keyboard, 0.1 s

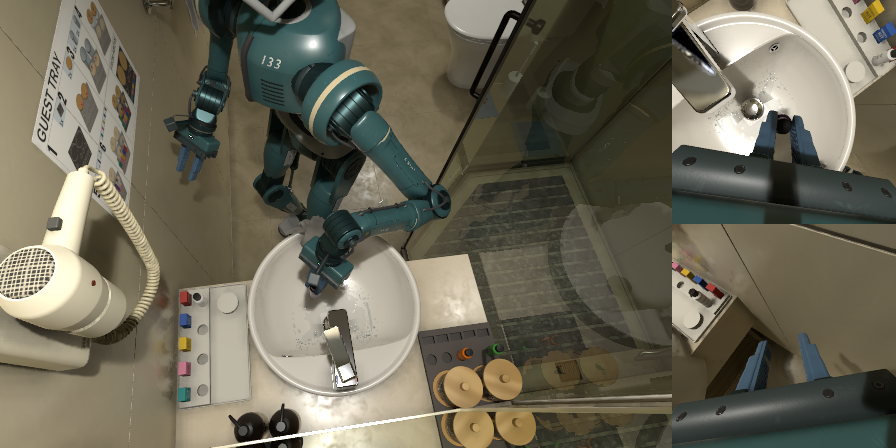R -370 929 580, -41 74 -54, -79 1 62, 35. L -21 912 263, -27 92 -29, -76 -2 65, 18. Base. Camera 1912, 3 91 42, 100 -3 0

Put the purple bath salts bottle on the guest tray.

L> d29 s5 q5 x6
